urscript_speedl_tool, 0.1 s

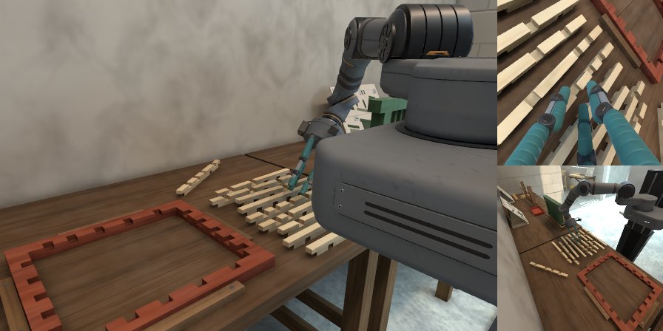R 136 334 864, -49 74 -46, -54 -67 -50, 31. Base. Camera 397, 0 31 95, 100 -1 0

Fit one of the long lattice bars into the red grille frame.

speedl(in_tool([-0.005, -0.031, 0.027, 0.00, 0.00, 0.00]), a=5)
rq_move(193)
set_base([0.000, 0.000, 0.00])
